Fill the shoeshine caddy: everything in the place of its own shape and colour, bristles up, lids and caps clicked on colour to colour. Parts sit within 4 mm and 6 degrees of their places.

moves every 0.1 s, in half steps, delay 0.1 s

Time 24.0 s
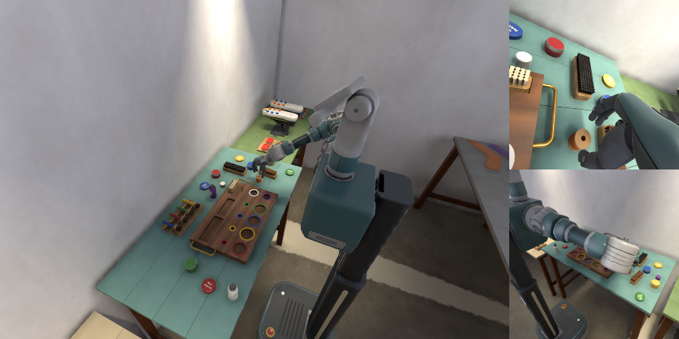C539 R518721510500600501440500580048t515515625i524578626m507578626r490540566l479539560e606633498

hold
R502514496
R504532495500498497500
R502542496
R502538499
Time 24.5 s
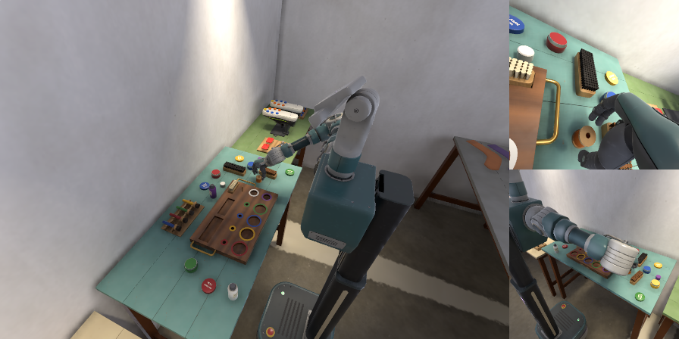C539 R519726509501600501439500579048t515515625i524578626m507578626r490540566l479539560e606636498

R503522498
hold
R500498497
hold
Rt500503500i500496500m500497500
Rt500509500i500491500m500491500
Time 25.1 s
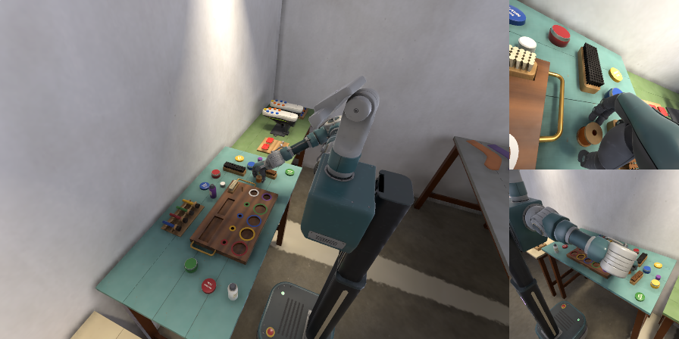C539 R519730509501600501439500579048t515515625i524578626m507577626r490540566l479539560e605639497

Rt500512500i500487500m500487500
Rt499512500i500487500m500487500
Rt500510500i500493500m500494500
Rt500500499i500498499
Rt501506498i499497499m499497498r500500499l500500499
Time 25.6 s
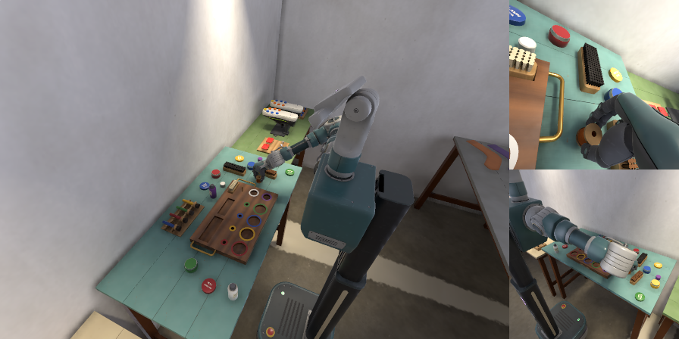C539 R519730509501600501439500579024t515526625i524565626m507565626r490540566l479539560e605639497

Rt501511496i499494498m499494497r500500497l500500497
R500496497t501515496i499493498m499493497
R500478497r500500497
R497458492501502502500t501514497i499492498m500493498r500500497l501501498
R485450476501514502500l501501498
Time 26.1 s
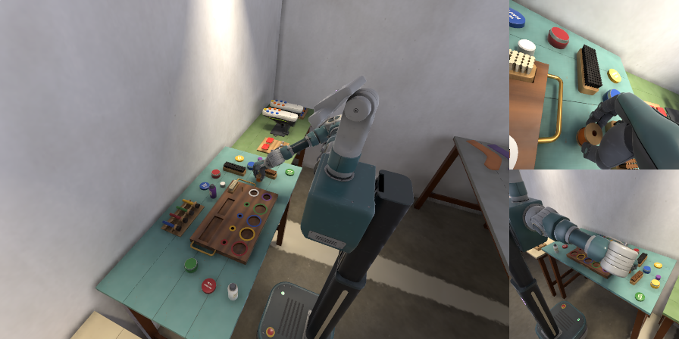C539 R518727509501600501439500579022t515527624i524564626m506564625r490540563l479539557e605638497

R472452459498530501500m500493497r500500497l501501498
R462458446498536501500t501514496r500500497l500500498e463548500
R458462444500538500500e449562498
R457466442500538500500r500501497l500500498e437572492
R458468441500540500500e428574487
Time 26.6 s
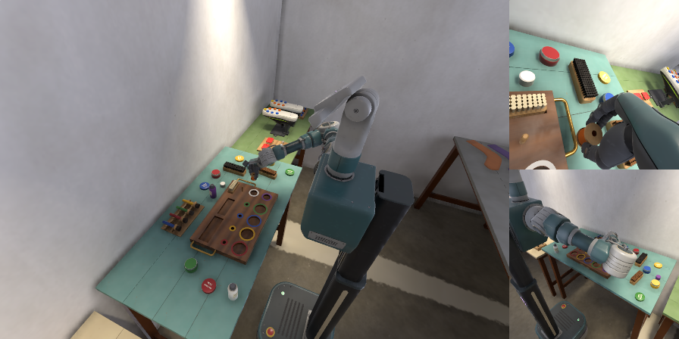C539 R509715498500600500464500593022t515527624i524564626m506564625r491540559l479540554e598646498

R458470441500540500500
R458472441502538499500r499501499l500501498
R461482444502536499500
R466492451500532500500
R480496470500518500500r500502499
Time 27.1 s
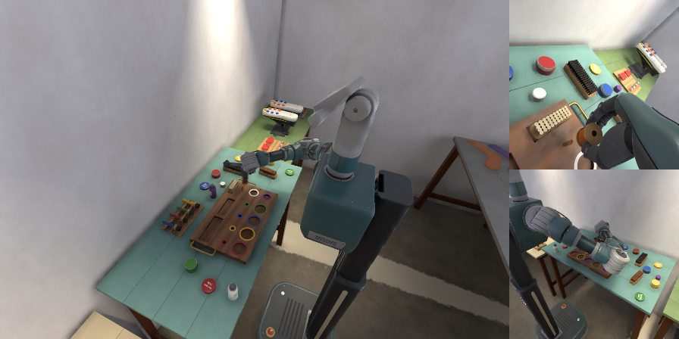C539 R498709482500600501499499600022t515527624i524564626m506564625r490541557l478541551e576665492

Re486502498
hold
R503500498500500500500
hold
R500502497
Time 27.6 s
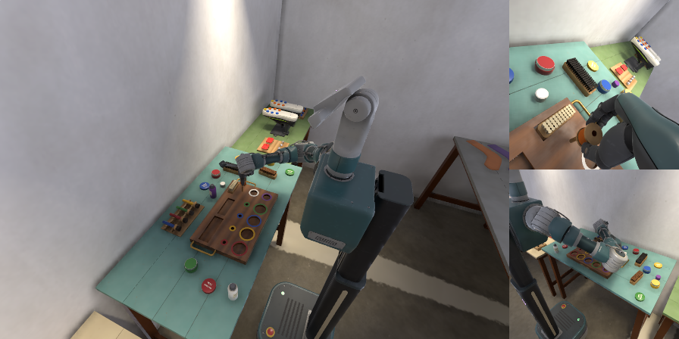C539 R496709480500600501504499600022t515527624i524564626m506564625r490543556l478541551e570668489

R500510500501500502500
R498518501
R499518498503500500500
R499514498
R500512497
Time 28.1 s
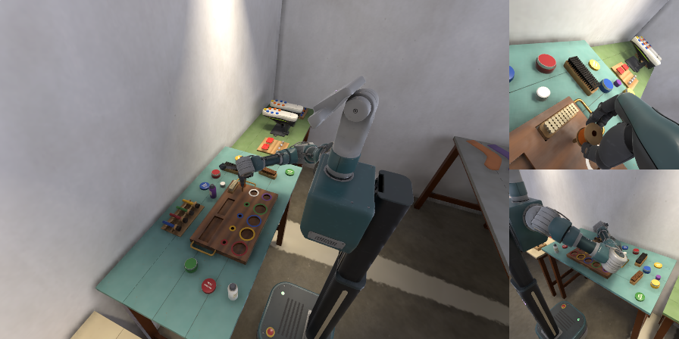C539 R496712481499600502504498600022t515527624i524564626m506564625r490543556l478541551e570669489

R500516497
R500526497
R503534498
R503534498
R502532496
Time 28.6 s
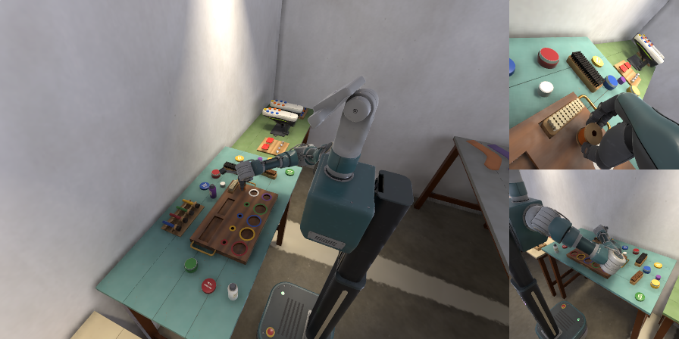C539 R496719481499600502504498600022t515527624i524564626m506564625r490543556l478541551e571671487

R500520497
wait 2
Rt500507499i499496499m500497499
Rt499500500i500499500m500499500
Rt500499500i500501500m500501500
Rt500499500i500502500m500502500
Rt500498500i500503500m500503500
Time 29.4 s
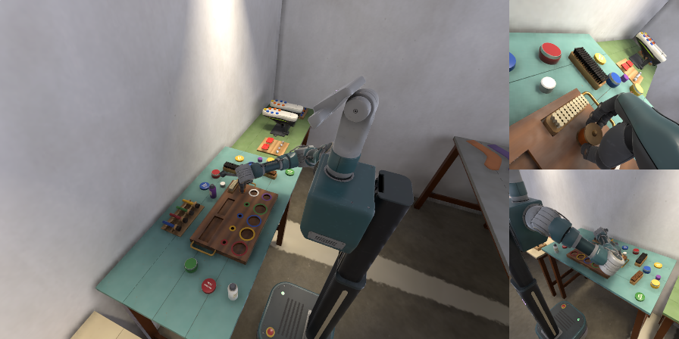C539 R496723481499600502504498600025t515525624i524565626m506565625r490543556l478541551e571673487

R500494497t500498500i500503500m500503500
R500480497t500492500i500509500m500509500r500499504l500500502
R500462500t500487500i500514500m500514500l500499503e498482511
R497444510500504500500t500486500i500515500m500515500r500498507l501498506e494476515
R494438525500510500500t500491500l500499503e489476516
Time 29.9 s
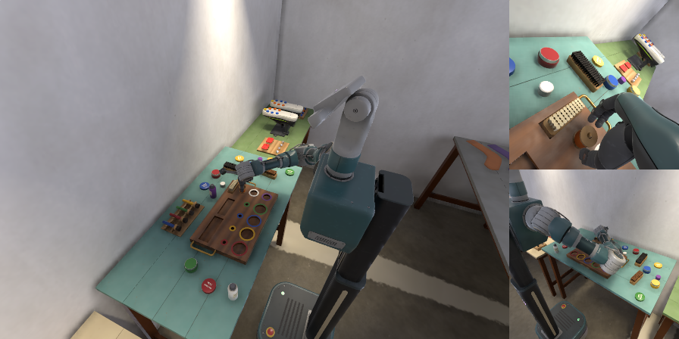C539 R496717481499600502504498600047t515516625i524577626m506577625r490542559l478541553e571671487

R484450552500514500500r500500503
R476472575499516498500r500500502l500500502
R472494586499518498500r500500502
R472508589500518500500
R473516588500518500500r500500502l500500502
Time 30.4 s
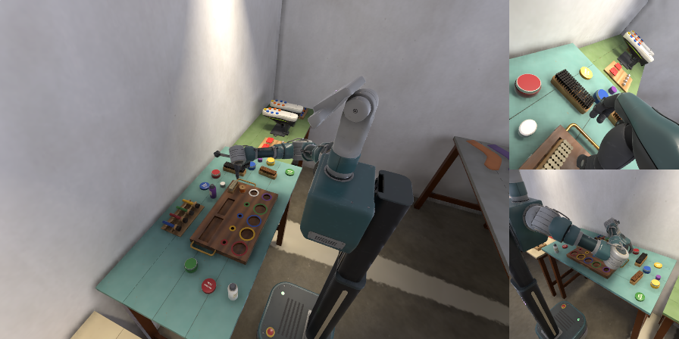C539 R490709499500600501519499598060t515509624i524584626m506584625r490541565l478540557e567666490

R475520586500518500500r500499501
R474524585501518502500
R474526582501518502500l501499501
R479528566500516500500
R485526546502512499500e464494489
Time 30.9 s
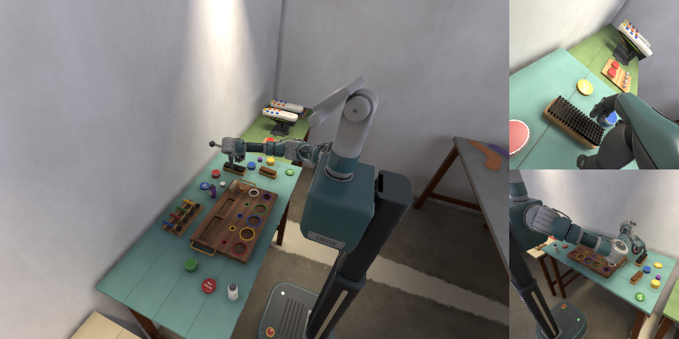C539 R482716523501600500535500594060t515509624i524584626m506584625r490540566l479539559e558665489

R492516523503506500500
hold
hold
R503498498
hold
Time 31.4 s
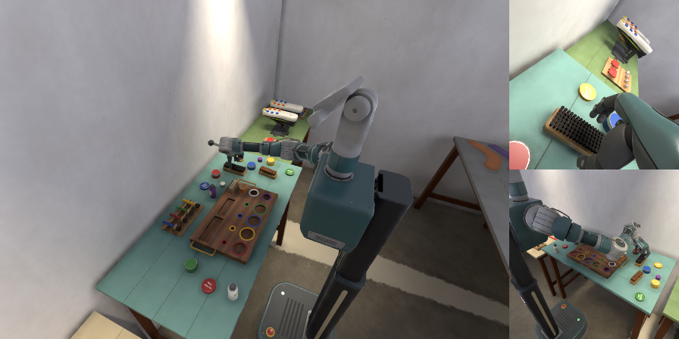C539 R481719528501600500539499592060t515509624i524584626m506584625r490540566l479539560e553665487

hold
R504504505
R507510512499500498500
R506520511
R501528502
R502532496
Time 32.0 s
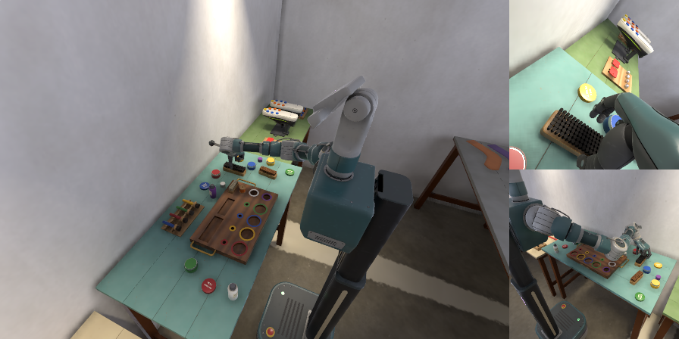C539 R482721530501600500539500592060t515509624i524584626m506584625r490540566l479539560e553665487

R502530496
R503524498
R502516496
R502506496
hold
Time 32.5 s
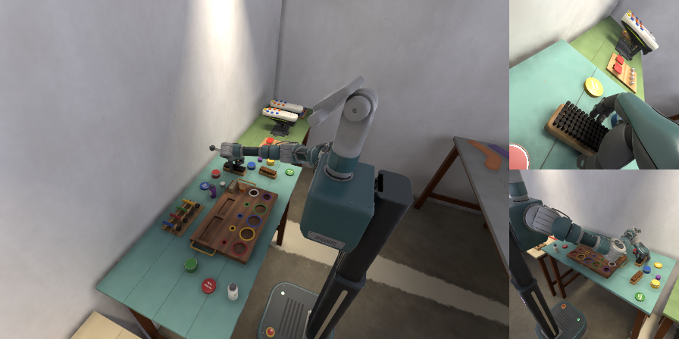C539 R482729530502600500539500592060t515509624i524584626m506584625r490540566l479539560e552668485

hold
Rt500503500i500499500m500497500
Rt500508500i500493500m500492500
Rt500512500i500489500m500488500
Rt500511500i500489500m500488500
Rt500510500i500488499m500496500
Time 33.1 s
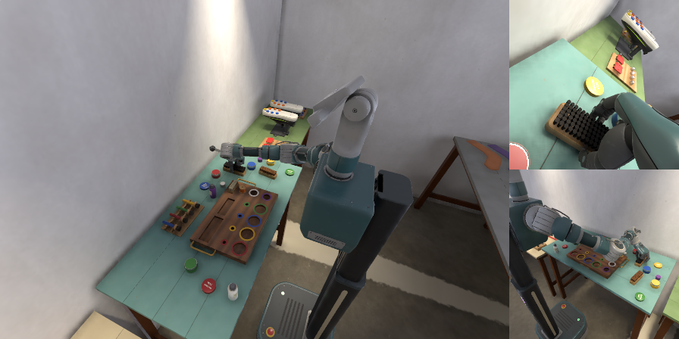C539 R482729530502600500539500592044t515517625i524576626m506576626r490540566l479539560e552668485

R500498497t500504499i500498499m500498499
Rt501513497i499495498m500495497r500501498l500500498
Rt502522495i498491498m500490497r500500497
R500496497t502523495i498490498m500490497l501500497
R500478497t502523495i499488498m500488497r500500497l501501497
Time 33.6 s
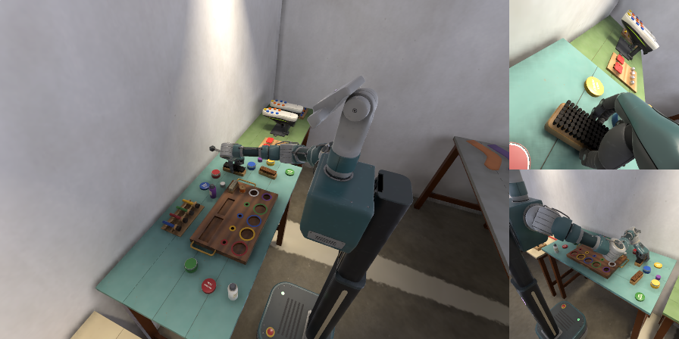C539 R482729530502600500539500592041t515518624i524575625m506574625r490540564l479539558e552668485

R501456494500498500500i499487498r500500497
R499434486500486500500r500500497l500500498
R498420471500474500500r500500497l500500498e532474526
R493424448500466503500e534476525
R489436428498464501500r500501497l500501498e525484516
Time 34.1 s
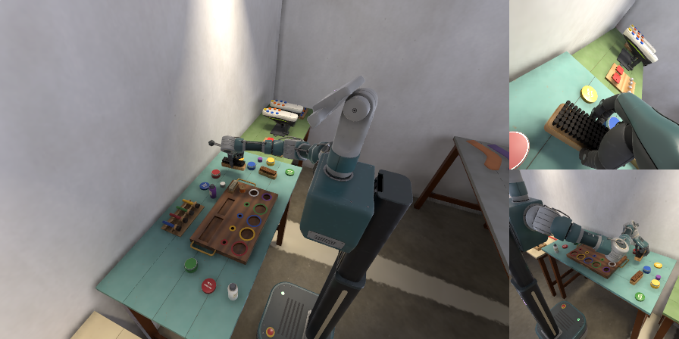C539 R481714526501600500526500596041t515518624i524574626m506574625r491540560l479539554e556664489

R486454415500464500500e516494508
R483466408500464500500e510498503
R485476404500464500500r499501499l500501498e506502501
R485480404500464500500e499504498
R487486402499464498500e498506497
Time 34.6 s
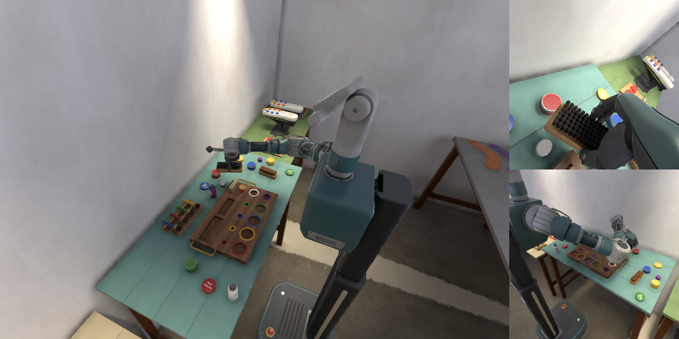C539 R477705502501600500492500600041t515518624i524574626m506574625r490541557l479541552e561662491

R484490402497464500500r500501499l500501499
R484494402498464501500
R484498402500464500500
R486500401500464500500
R486502401498464501500e478510487
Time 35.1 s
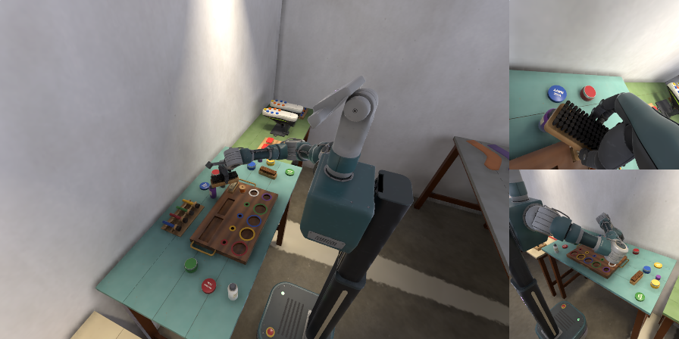C539 R473703476501600500459500591041t515518624i524574626m506574625r490542556l478542551e558665489

R485502404498464501500e476508485
R484502402500464500500e474512482
R486506401500464500500e472514479
R486510401498464501500e470516477
R485512404498464501500e469516476
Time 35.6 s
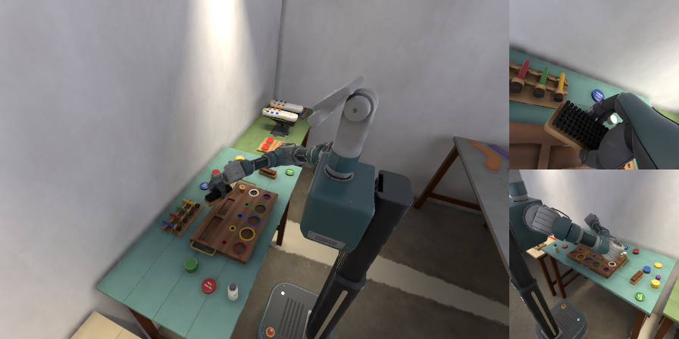C539 R469705450501600500431500573041t515518624i524574626m506574625r490542556l478542551e551668484

R485516404500464500500e470516473
R485524406500464500500e473516470
R487532412498466501500e477516472
R492542433498470501500
R496544458500476500500
